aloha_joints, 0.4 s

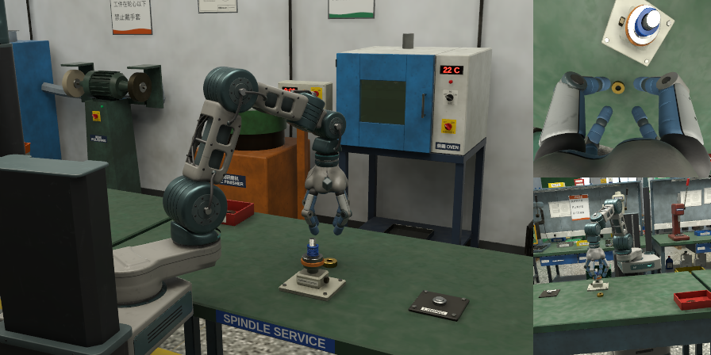R joints 34 1 15 105 0 61 -98, 495 -306 125, -1 1 -100, 46 89 0, 59, tips 0 -39 157, 39 0 158, 0 39 157, -38 0 157. Torso joints 559. Base. Camera -1013 -762 678, 89 37 -26, 37 -93 -2
[0.595, 0.025, 0.258, 1.825, 0.003, 1.072, -1.717, 0.37, 0.000, -0.039, 0.157, 0.039, 0.000, 0.158, 0.000, 0.039, 0.157, -0.038, 0.000, 0.157, 0.559, 0.000, 0.000, 0.000]

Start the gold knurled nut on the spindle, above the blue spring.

[0.569, 0.014, 0.455, 1.796, 0.000, 0.894, -1.677, 0.37, 0.000, -0.039, 0.157, 0.039, 0.000, 0.157, 0.000, 0.039, 0.157, -0.039, 0.000, 0.157, 0.559, 0.000, 0.000, 0.000]
